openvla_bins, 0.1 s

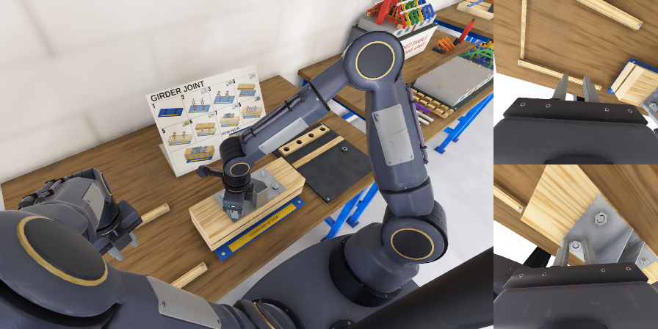R -30 128 748, -3 65 76, 15 -75 65, 26. L -277 192 600, -3 65 76, 62 -58 52, 29. Base. Camera 760, 3 -65 -76

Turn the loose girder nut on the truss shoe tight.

128 128 128 128 128 128 0 128 128 128 128 128 128 67 128 128 128
